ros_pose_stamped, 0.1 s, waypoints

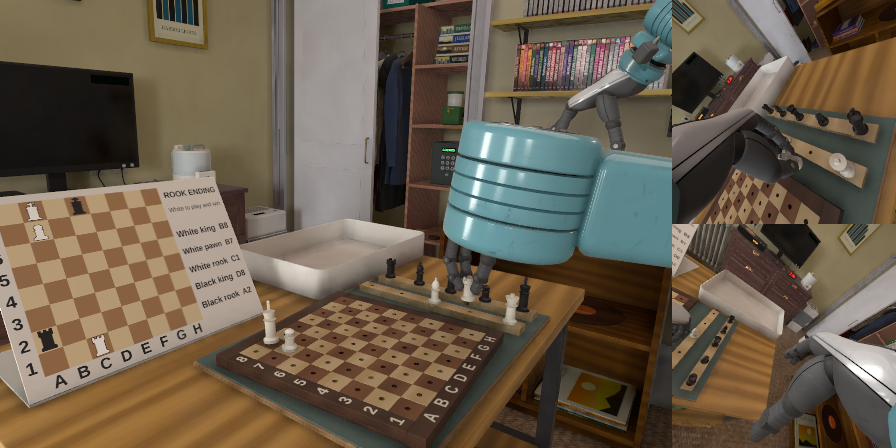R 494 -3 275, 0 0 -100, 100 -5 0, 96, tips 15 -12 123, 21 106 124, 4 106 125. L 528 220 79, 0 0 -100, -98 20 0, 7, tips 16 -35 124, 21 -58 125, 4 -57 125. Base. Camera 76 791 325, 80 -56 -22, -57 -82 2
right_pose: {position: {x: 0.4937, y: -0.0031, z: 0.2753}, orientation: {x: -0.723, y: -0.691, z: 0.000, w: 0.001}}
right_gripper: {position: 0.0960}
right_thumb: {thumb_x: 0.0150, thumb_y: -0.0120, thumb_z: 0.1231}
right_index: {index_x: 0.0212, index_y: 0.1056, index_z: 0.1243}
right_middle: {middle_x: 0.0040, middle_y: 0.1063, middle_z: 0.1253}
left_pose: {position: {x: 0.5279, y: 0.2199, z: 0.0793}, orientation: {x: -0.632, y: 0.775, z: -0.001, w: 0.001}}
left_gripper: {position: 0.0072}
left_thumb: {thumb_x: 0.0156, thumb_y: -0.0352, thumb_z: 0.1244}
left_index: {index_x: 0.0214, index_y: -0.0582, index_z: 0.1249}
left_middle: {middle_x: 0.0037, middle_y: -0.0567, middle_z: 0.1251}
base: {forward: 0.0000, left: 0.0000, turn_left: 0.000}

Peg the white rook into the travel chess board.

right_pose: {position: {x: 0.4936, y: -0.0022, z: 0.2755}, orientation: {x: -0.721, y: -0.693, z: 0.000, w: 0.000}}
left_pose: {position: {x: 0.5144, y: 0.2438, z: 0.0792}, orientation: {x: -0.627, y: 0.779, z: 0.001, w: 0.004}}
left_gripper: {position: 0.0000}
left_thumb: {thumb_x: 0.0163, thumb_y: -0.0418, thumb_z: 0.1230}
left_index: {index_x: 0.0212, index_y: -0.0534, index_z: 0.1235}
left_middle: {middle_x: 0.0041, middle_y: -0.0537, middle_z: 0.1233}
base: {forward: -0.0001, left: 0.0000, turn_left: 0.000}
